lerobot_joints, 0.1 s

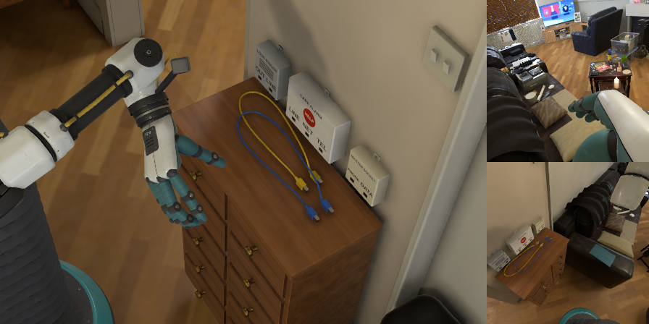R joints 18 130 105 -107 109 -24, 302 -563 457, 45 -61 -66, -79 -61 3, 96, tips 15 -12 123, 21 106 124, 4 106 125, -13 107 122, -28 104 102. Torso joints 334. Base. Camera -123 -1190 1511, 38 48 -79, 80 -59 2
{"j1.pos": 18.0, "j2.pos": 130.3, "j3.pos": 104.7, "j4.pos": -107.4, "j5.pos": 109.4, "j6.pos": -24.2, "grip.pos": 100, "thumb_x.pos": 14.9, "thumb_y.pos": -12.0, "thumb_z.pos": 123.1, "index_x.pos": 21.1, "index_y.pos": 105.7, "index_z.pos": 124.2, "middle_x.pos": 3.9, "middle_y.pos": 106.3, "middle_z.pos": 125.3, "ring_x.pos": -12.6, "ring_y.pos": 106.7, "ring_z.pos": 121.6, "little_x.pos": -28.1, "little_y.pos": 104.4, "little_z.pos": 102.2, "t1.pos": 333.6, "forward.pos": 0.0, "left.pos": 0.0, "turn_left.pos": 0.0}

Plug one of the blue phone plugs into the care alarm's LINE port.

{"j1.pos": 18.4, "j2.pos": 129.7, "j3.pos": 104.7, "j4.pos": -107.9, "j5.pos": 109.7, "j6.pos": -24.5, "grip.pos": 100, "thumb_x.pos": 14.9, "thumb_y.pos": -12.0, "thumb_z.pos": 123.1, "index_x.pos": 21.1, "index_y.pos": 105.6, "index_z.pos": 124.3, "middle_x.pos": 3.9, "middle_y.pos": 106.3, "middle_z.pos": 125.3, "ring_x.pos": -12.6, "ring_y.pos": 106.7, "ring_z.pos": 121.6, "little_x.pos": -28.1, "little_y.pos": 104.3, "little_z.pos": 102.2, "t1.pos": 333.6, "forward.pos": 10.6, "left.pos": 26.3, "turn_left.pos": 6.1}
